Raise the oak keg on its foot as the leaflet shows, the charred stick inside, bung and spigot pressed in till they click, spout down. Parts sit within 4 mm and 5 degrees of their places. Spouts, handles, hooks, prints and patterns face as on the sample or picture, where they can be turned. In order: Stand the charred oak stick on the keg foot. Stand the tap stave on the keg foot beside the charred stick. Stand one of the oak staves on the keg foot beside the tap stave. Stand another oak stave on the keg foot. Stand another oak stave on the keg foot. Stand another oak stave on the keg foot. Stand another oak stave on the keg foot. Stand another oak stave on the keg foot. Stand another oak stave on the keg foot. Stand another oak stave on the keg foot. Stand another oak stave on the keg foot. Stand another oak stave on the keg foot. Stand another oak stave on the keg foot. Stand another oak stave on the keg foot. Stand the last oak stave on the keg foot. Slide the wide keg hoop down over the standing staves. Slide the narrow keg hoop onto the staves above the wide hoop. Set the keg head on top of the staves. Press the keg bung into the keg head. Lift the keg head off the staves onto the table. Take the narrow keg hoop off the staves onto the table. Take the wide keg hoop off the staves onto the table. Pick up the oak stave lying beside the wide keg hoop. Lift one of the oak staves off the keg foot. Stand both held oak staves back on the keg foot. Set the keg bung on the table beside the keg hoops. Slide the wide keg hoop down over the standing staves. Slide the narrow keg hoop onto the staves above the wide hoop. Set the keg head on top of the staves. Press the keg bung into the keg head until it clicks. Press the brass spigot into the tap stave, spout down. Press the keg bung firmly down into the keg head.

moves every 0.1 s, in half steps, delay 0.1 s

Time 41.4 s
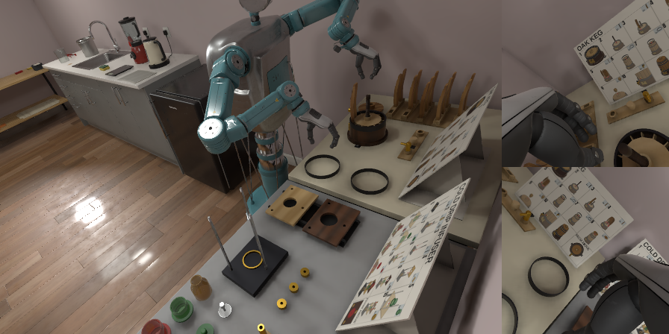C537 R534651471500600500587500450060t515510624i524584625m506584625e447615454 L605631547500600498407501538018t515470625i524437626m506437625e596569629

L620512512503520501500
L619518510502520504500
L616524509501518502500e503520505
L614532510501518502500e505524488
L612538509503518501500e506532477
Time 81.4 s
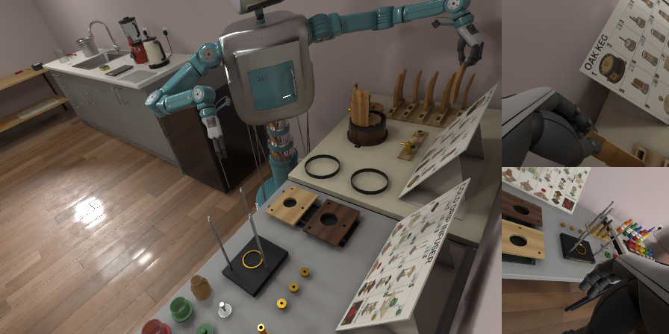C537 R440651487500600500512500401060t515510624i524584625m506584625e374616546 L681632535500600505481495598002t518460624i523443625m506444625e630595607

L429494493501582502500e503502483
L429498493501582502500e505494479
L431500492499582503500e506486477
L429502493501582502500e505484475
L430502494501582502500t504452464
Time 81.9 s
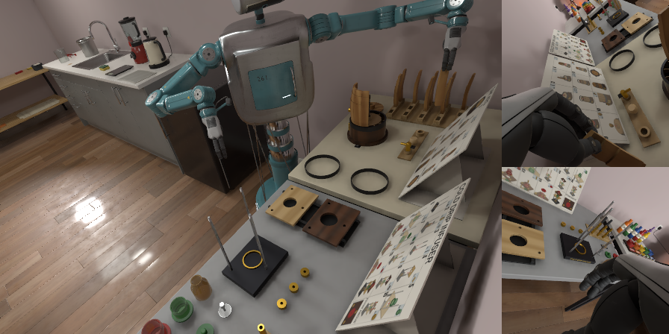C537 R440651487500600500512500401060t515510624i524584625m506584625e374616546 L663631533503600503553496585002t518460624i523443625m506444625e631593602

L430500494501582502500
L432502493501582502500
L429502493501582502500
L429500493500580500500
L432500493500580500500
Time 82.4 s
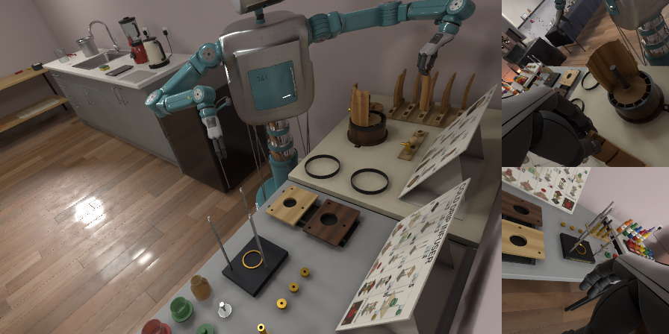C537 R440651487500600500512500401060t515510624i524584625m506584625e374616546 L644631531504600501597495525002t518460624i523443625m506444625e632587594

L432500493500582500500t503452465
L432500493501582502500
L430500494501580502500
L430500494500580500500
Re500500500 L432500493500580500500e495472458
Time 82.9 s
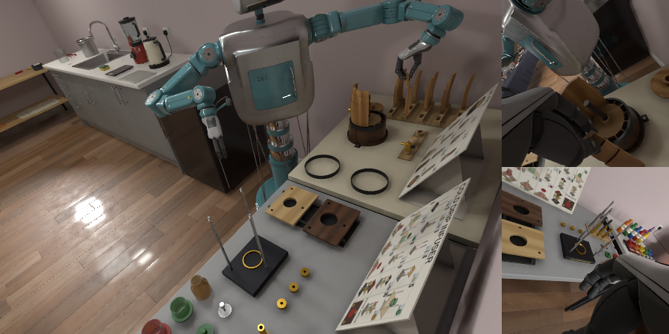C537 R440651487500600500512500401060t515510624i524584625m506584625e374616546 L626632530504600498588495452002t517460624i523443625m506444625e632582584

L431498492500580500500
L431498492500580500500
L432500493501580502500
L439500494501574502500
L444500494500566500500
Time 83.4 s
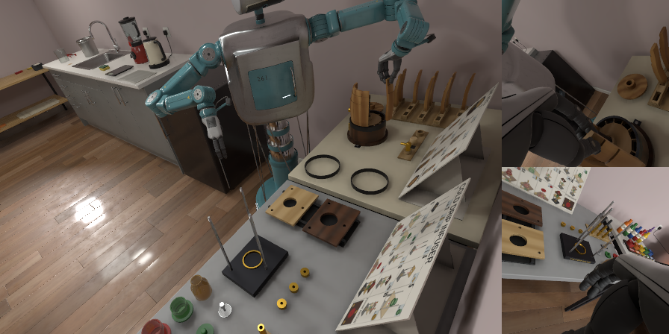C537 R440651487500600500512500401060t515510624i524584625m506584625e374616546 L608631528501600496533496406002t517460624i523443625m506444625e630576572

L454500496500554500500e486478462
L464498495500542500500
L476498496500528500500
L486500498501516502500t502452465
hold
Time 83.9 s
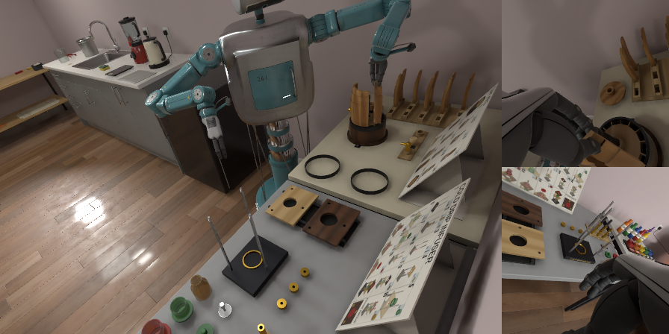C537 R440651487500600500512500401060t515510624i524584625m506584625e374616546 L599631527500600496499496400002t517460624i523443625m506444625e627572564

L498500501498502501500
L500500500
L500500500500500500500
hold
L494504501504504500500
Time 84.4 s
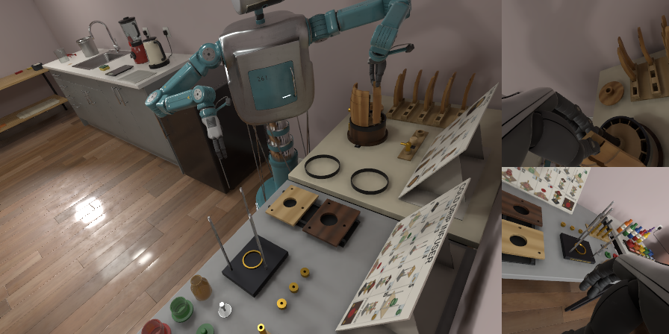C537 R440651487500600500512500401060t515510624i524584625m506584625e374616546 L599632527500600496498496400002t516460623i523443625m506443625e627572564

L487508500507508501500
L485514501507508501500
L487518502504504500500
L492516502
L498510501
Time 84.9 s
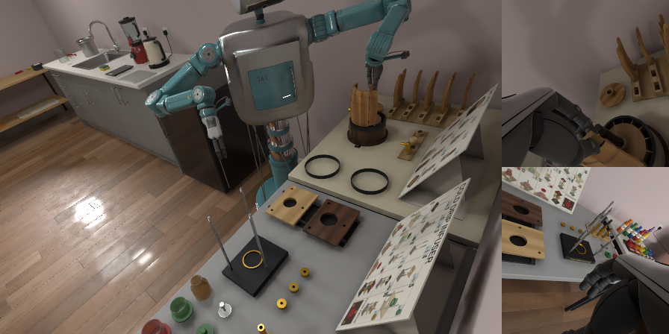C537 R440651487500600500512500401060t515510624i524584625m506584625e374616546 L596635528499600500493500400002t516460623i523443625m506443625e626572560

L501506502496500502500
L501506502494500501500
L498508501
L498510501
L500514500502500499500
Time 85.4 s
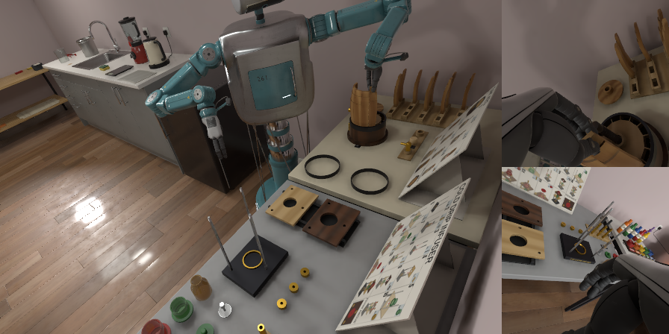C537 R440651487500600500512500401060t515510624i524584625m506584625e374616546 L596637528499600498493498400002t516461623i523443625m506443625e626573562

L501516497503500501500t503453466i495527485
L501516497503500501500
L501514497503500501500
L499508498502500499500
hold
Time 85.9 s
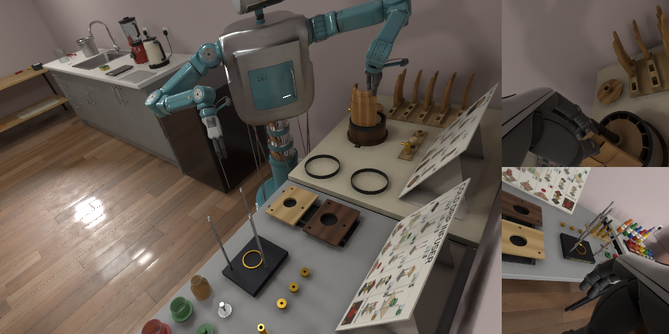C537 R440651487500600500512500401060t515510624i524584625m506584625e374616546 L596641527499600500493500400003t515461623i523443625m506443625e626574559

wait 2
Lt499473487i498514494m499515492
Lt501500500i500501500m500501500
L500500500t500501500i500499500m500499500
Lt500501500i499498500m499498500
Lt499500500i499498500m499498500
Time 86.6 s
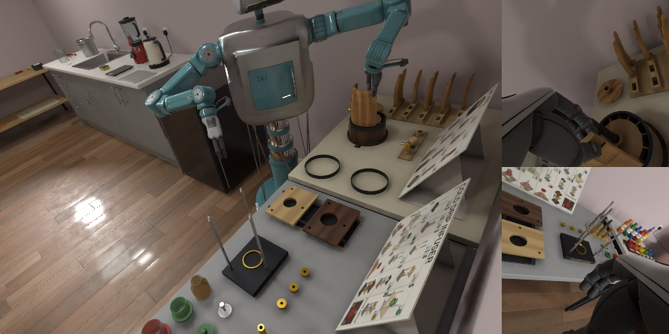C537 R440651487500600500512500401060t515510624i524584625m506584625e374616546 L596641527499600500493500400008t516464624i523441625m507441625e625574559

Lt499501500i500497500m500498500
Lt500506500i500493500m500494500
Lt500506500i500494500m500495500
Li500497500m500498500
Lt500502500i500501500
hold
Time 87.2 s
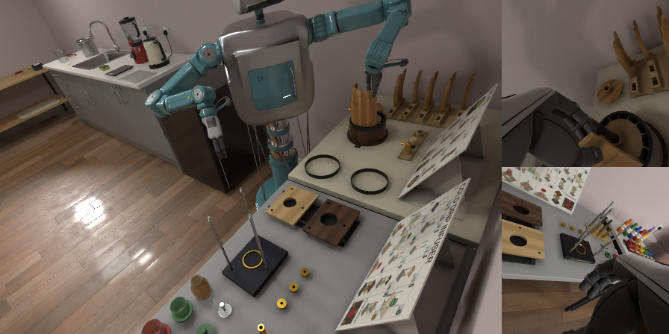C537 R440651487500600500512500401060t515510624i524584625m506584625e374616546 L596641528499600500493500400019t515470624i523435625m506436625e625574559

L500498500
L500492500
L500482500
L504468500500496500500e499482507
L513452503500486500500e505484520
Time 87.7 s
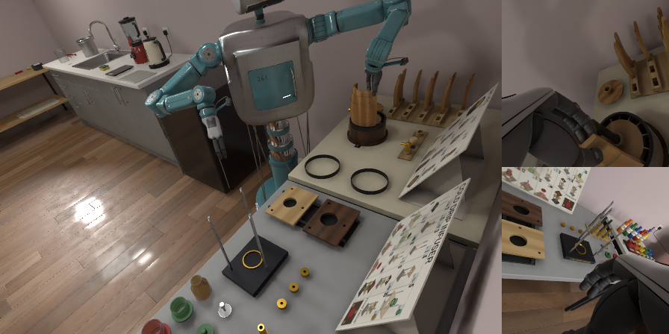C537 R440651487500600500512500401060t515510624i524584625m506584625e374616546 L596638528499600500493500400018t515470624i523437625m506437625e626573560

L526452507500466500500e512498534
L543472514500444500500e520510555
L557490516500426500500
L562498516500416500500
L565502519499414498500
